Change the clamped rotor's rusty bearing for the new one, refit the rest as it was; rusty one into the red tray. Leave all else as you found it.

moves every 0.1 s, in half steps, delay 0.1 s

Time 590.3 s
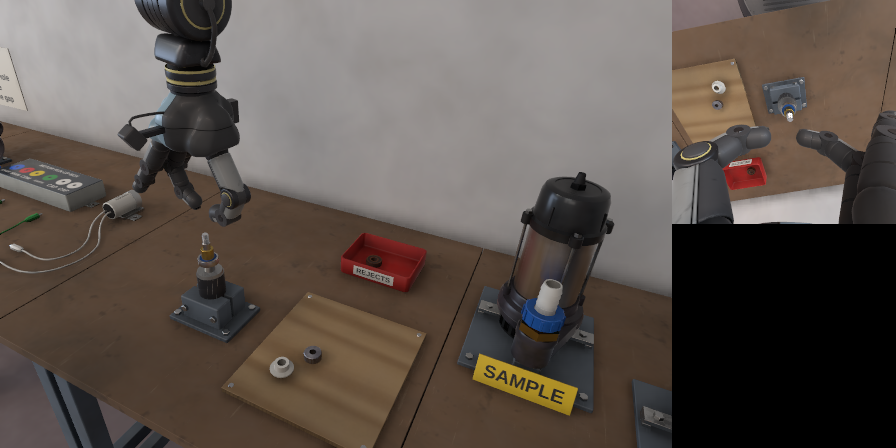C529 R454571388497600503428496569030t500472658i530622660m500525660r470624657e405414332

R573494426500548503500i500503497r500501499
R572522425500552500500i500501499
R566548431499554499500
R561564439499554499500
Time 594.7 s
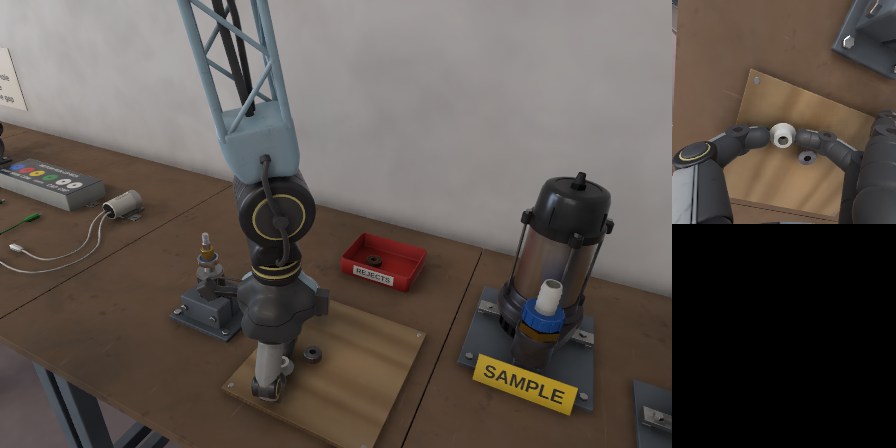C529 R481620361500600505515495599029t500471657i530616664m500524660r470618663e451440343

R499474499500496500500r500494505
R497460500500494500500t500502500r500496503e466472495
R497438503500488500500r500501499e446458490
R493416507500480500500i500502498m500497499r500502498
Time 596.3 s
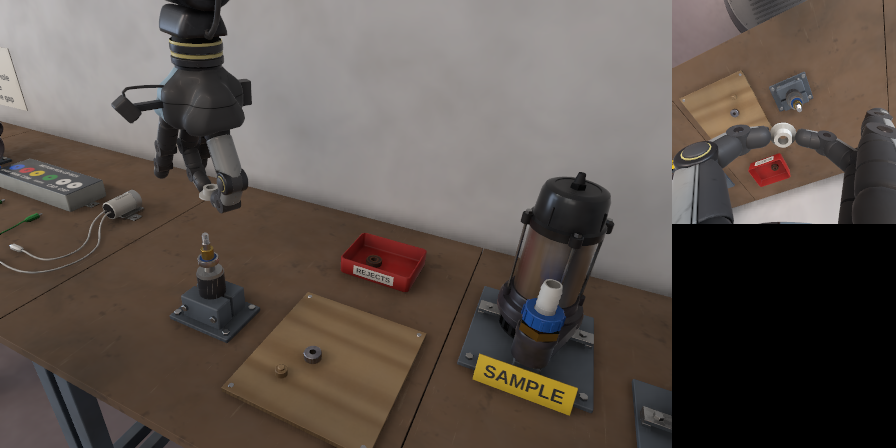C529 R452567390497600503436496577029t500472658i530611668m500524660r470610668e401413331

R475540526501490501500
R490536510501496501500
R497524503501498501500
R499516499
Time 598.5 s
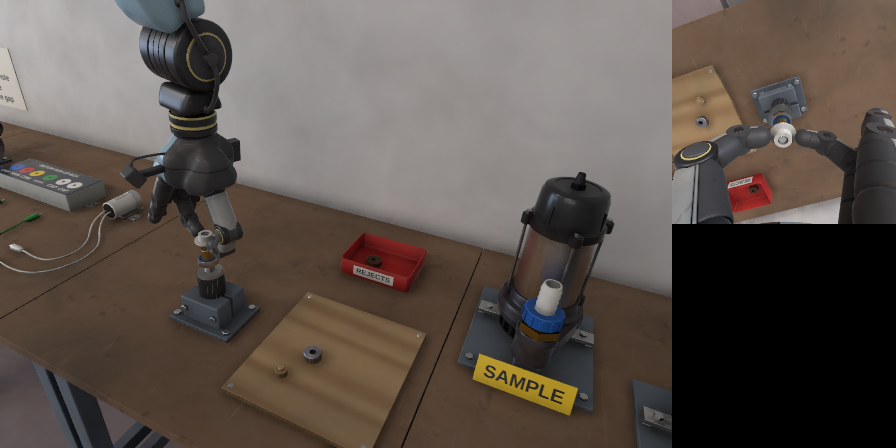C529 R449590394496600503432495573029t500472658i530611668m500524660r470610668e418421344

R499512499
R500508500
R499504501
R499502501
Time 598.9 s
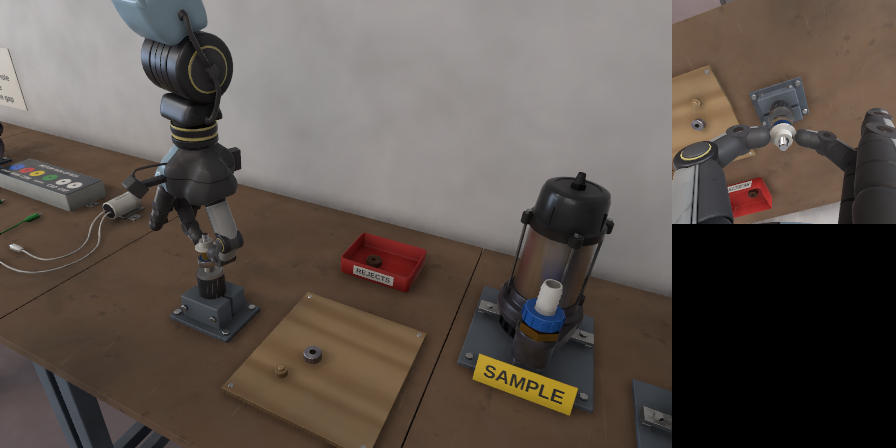C529 R449592393496600504432495573029t500472658i530611668m500524660r470610668e419422345

hold
hold
Rt500502499i500504497m500498500
R500500500500498500500t500501500i500502499m500499500
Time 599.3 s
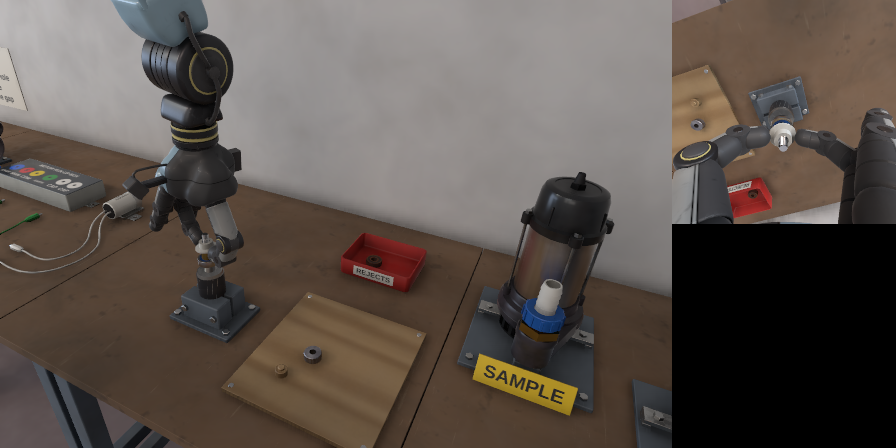C529 R449592393496600504432495573029t500471658i530611668m500524660r470610668e419422346

Rt500499500i500501500m500501500
hold
Rt500499500m500501500
R500498500t500499500m500501500
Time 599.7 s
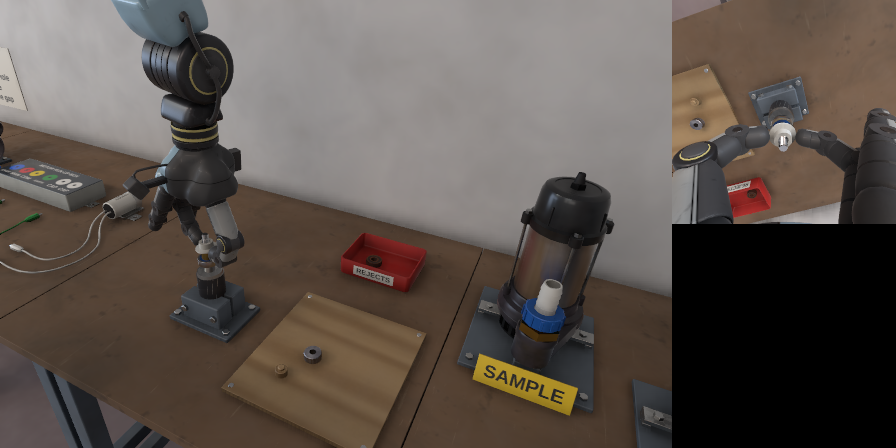C529 R449592393496600504431495572031t500470658i530612668m500525660r470610668e420422346

R500492500t500497500m500503500
R500486500t500494500i500505497m500506500r500505497
R500476500i500508494m500506500r500509493
R500464500t500498500i500508494r500510492
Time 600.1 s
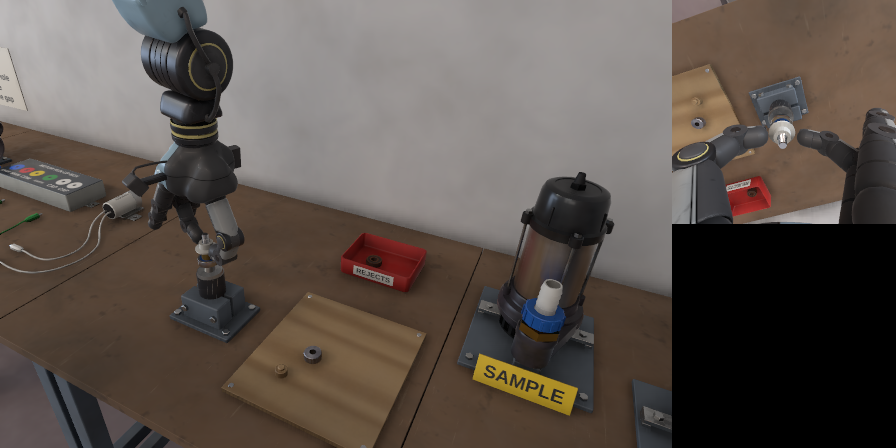C529 R449590393496600504431495572039t500466658i530613667m500529660r470613666e417421344

R501448499i500509493r500509493
R507438496500502500500t500501500i500506495r500506495
R527434484500506500500
R550438471499512499500i500502498
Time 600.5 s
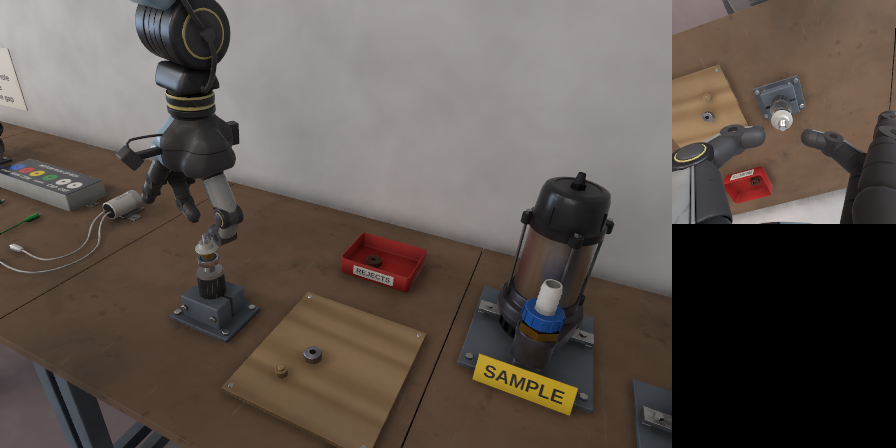C529 R450578393497600504432495573043t500466658i530623659m500531660r470623658e409416336

R571458457497516500500i500501499r500505496
R582482452499518501500i500502498r500505496
R588510449500520500500
R588530449499520499500
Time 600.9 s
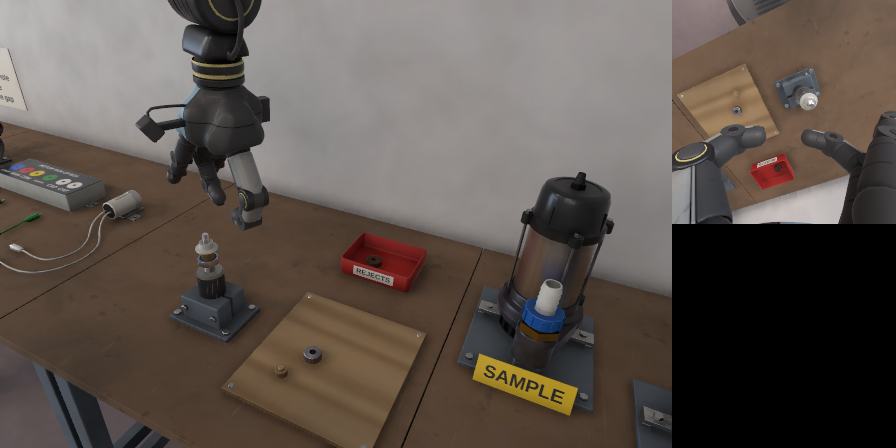C529 R466571383497600504441495581042t500466658i530622659m500532660r470623658e411416331

R580548452499522499500
R574562457500522497500
R561576462498522496500
R550584471498520496500
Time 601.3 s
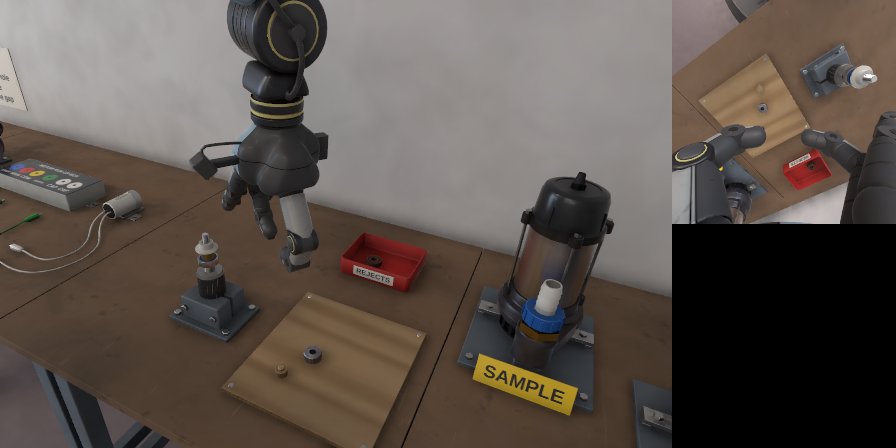C529 R483582373498600504455495589042t500466658i530623659m500532660r470625657e427423334

R538594478500518497500
R528596482499516499500
R517584488499512499500
R507566498499508499500
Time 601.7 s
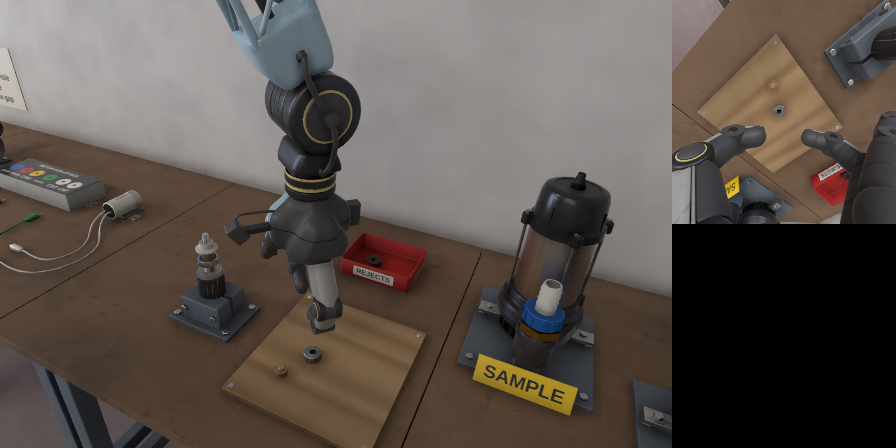C529 R491602368499600503468497595042t500466658i530623659m500532660r470625657e443434339

R500546500
R499530501
R497518500
R499510499
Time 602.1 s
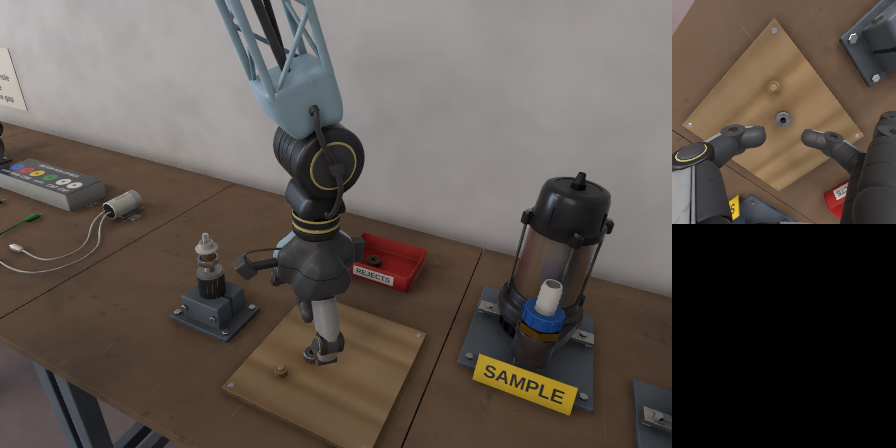C529 R492611368499600502470497595042t500466658i530623659m500532660r470625657e448438342

R500504500
hold
R500500500
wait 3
R499510501t500502500i500502498m500499500
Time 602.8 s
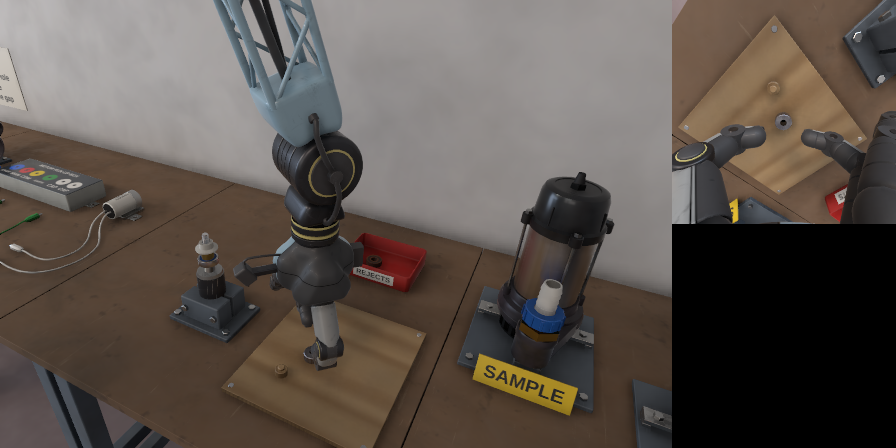C529 R492612368499600503470497595042t500466658i530623659m500532660r470625657e449439342

R499522501t500504499i500501499m500495498r500499501
R499530501t500502500i500502498m500499500r500500499
R499532501t500503499i500502498m500496499r500499500
R500526500t500500501i500504496m500501501r500501499
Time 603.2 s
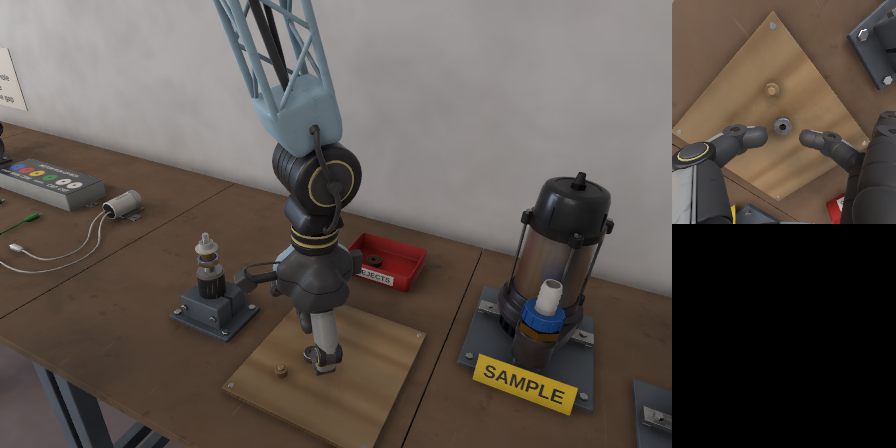C529 R491617368499600502470497595037t500468658i530622660m500529659r470623658e453443344

R500520500t500499500
R500512500t500499500
R500508500i500505496
Ri500503497
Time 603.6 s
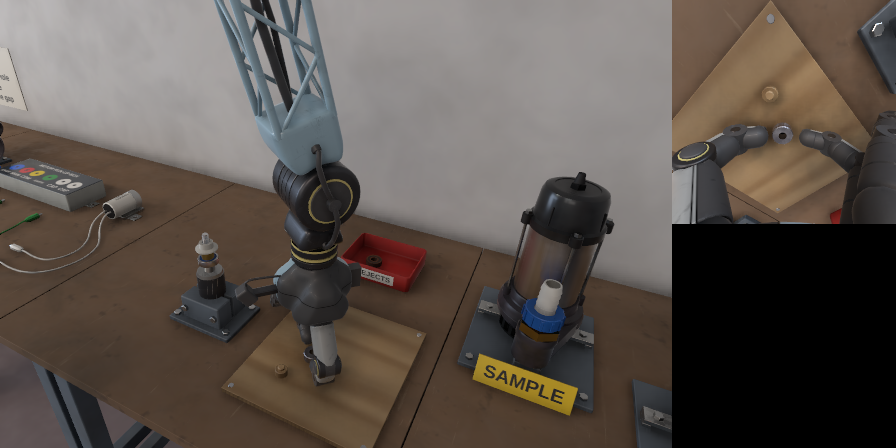C529 R491621368499600502470497595038t500468658i530622660m500529660r470625657e455445345

hold
hold
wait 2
Rt500504500m500497500
Rt500505500m500495500
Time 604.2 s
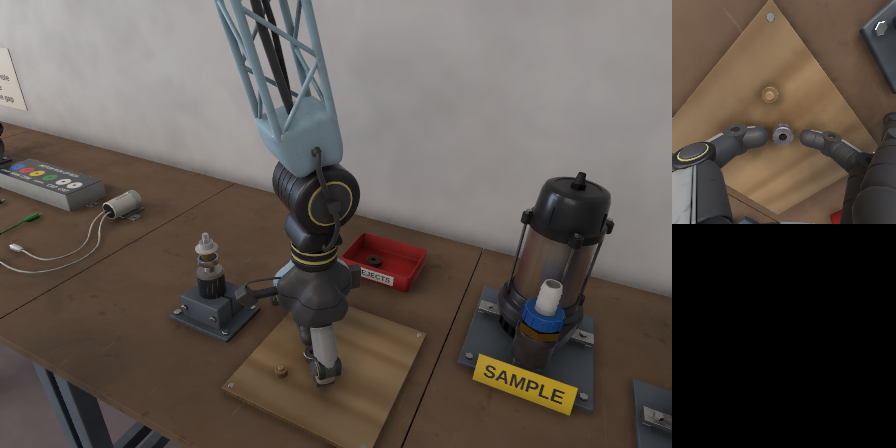C529 R491621368499600503470497595037t500469658i530624657m500529660r470625657e455445345

Rt500505500m500495500
Rm500495500
Rt500503500m500495500
Rm500495500
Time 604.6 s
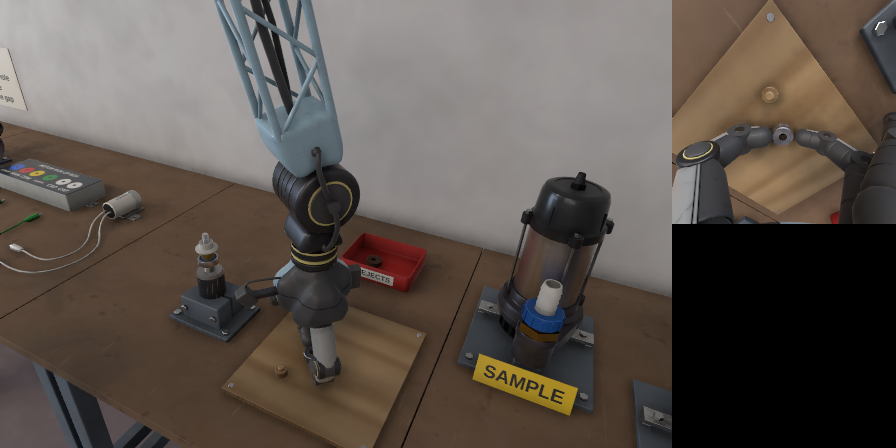C529 R491621368499600503470497595026t500473658i530624657m500523660r470625657e455445345

Rt500503500m500495500
Rt500500499m500498499
Rt500502498i500496504m500495497r500495504
Rt500505497i500493506m500491495r500493506
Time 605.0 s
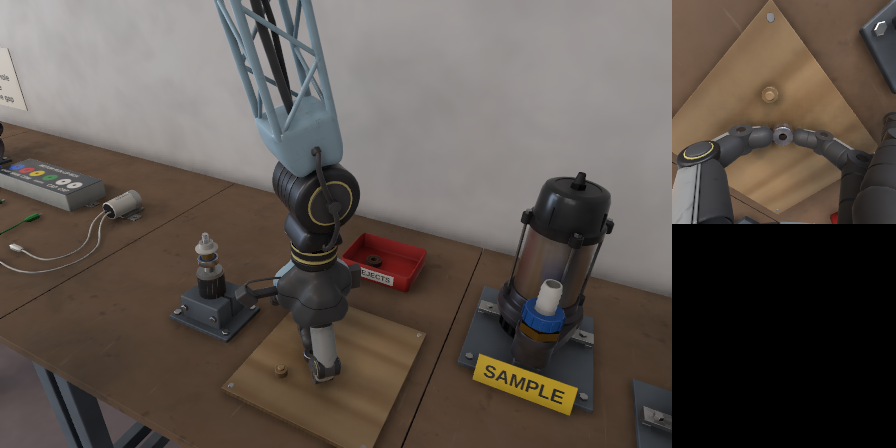C529 R491621368499600503470497595023t500474658i530624658m500520660r470624658e455445345

R500498500t500506497i500493506m500490495r500493506
R500494500t500507497i500492506m500489495r500492506
R500488500i500492506r500492506
R500482500t500507498i500492506m500490496r500492506
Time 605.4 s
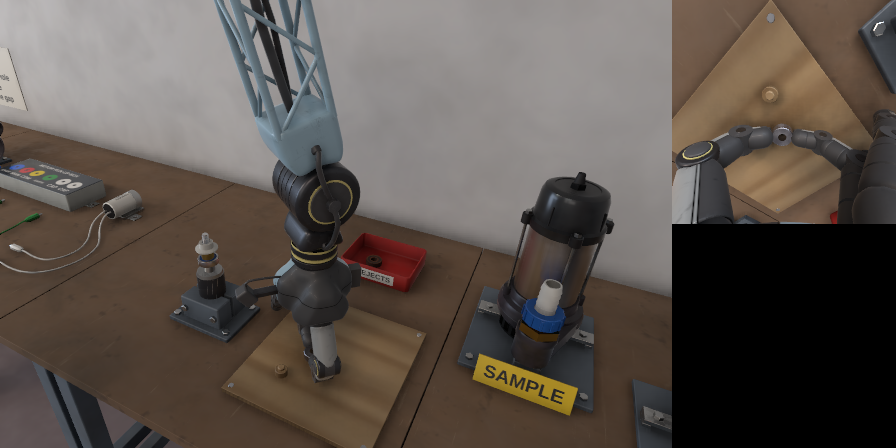C529 R491620368499600503470497595021t500475657i530614665m500519659r470614665e454444345

R500472500500496500500i500492505r500492505
R499456501500488500500i500492505r500492505e473470485
R494436503501474499500t500507497i500493504r500492505e457456475
R489414506503458497500i500493504m500489495r500492504
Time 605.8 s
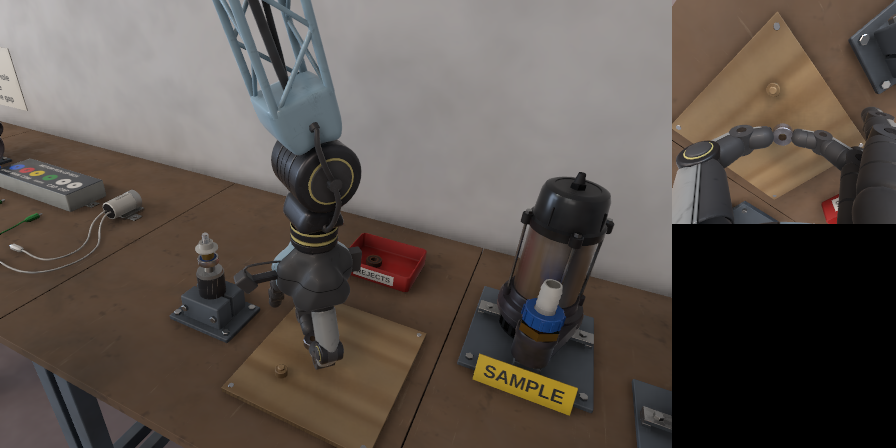C529 R491611369500600503460497592021t500475657i530605672m500519659r470604672e448438342

R483402509501446496500
R479400513500438497500i500496502r500496502
R472408518497432500500i500497501r500495502
R469416518497432503500
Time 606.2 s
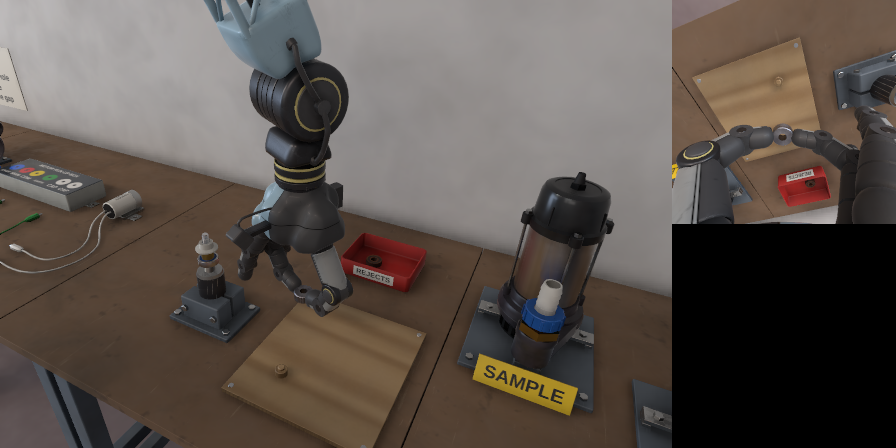C529 R486590371501600503424499565021t500475657i530599675m500519659r470597675e433425331

R464424521499432504500i500497501
R458430524499432504500i500497501
R451436528497432503500
R447442532499432501500
